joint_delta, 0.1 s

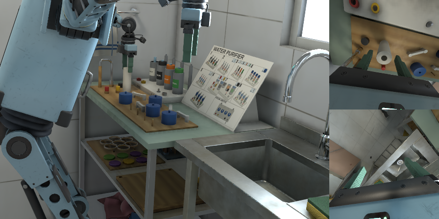R joints 9 110 27 126 -64 91 -112, 334 -371 353, -1 0 -100, 42 91 0, 110. L joints 105 96 -103 105 -95 73 21, 331 567 118, 1 0 -100, 20 -98 0, 62. Torso joints 463. Base. Camera -30 -1491 543, 25 93 -28, 97 -24 6

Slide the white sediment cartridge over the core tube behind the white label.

L500500500500500500500460 B500500500
